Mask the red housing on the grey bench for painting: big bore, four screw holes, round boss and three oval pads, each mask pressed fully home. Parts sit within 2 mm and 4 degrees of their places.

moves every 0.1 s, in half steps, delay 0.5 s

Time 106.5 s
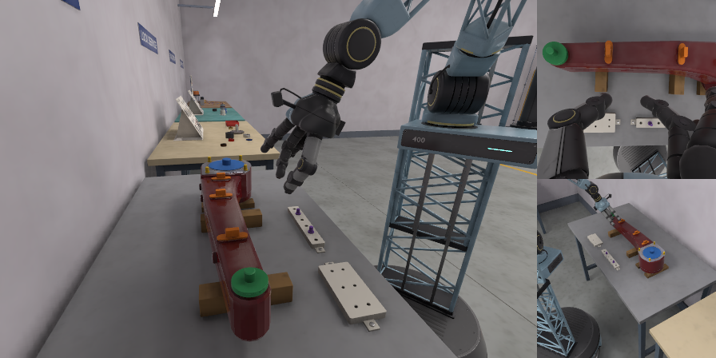C520 R513547389461592499480492598048t500463676i530624657m500534678r470624657e626408406

hold
hold
hold
hold
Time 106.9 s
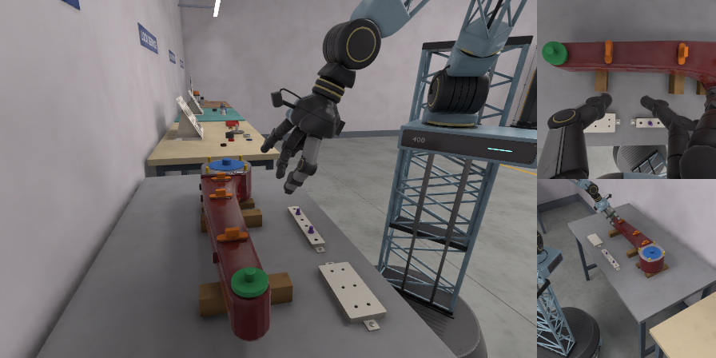C520 R513547389461592499480492598048t500463676i530624657m500534678r470624657e626408406

hold
hold
hold
hold
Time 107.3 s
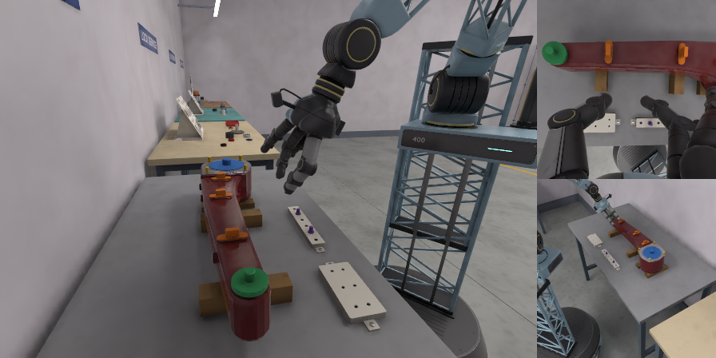C520 R513547389461592499480492598048t500463676i530624657m500534678r470624657e626408406

done
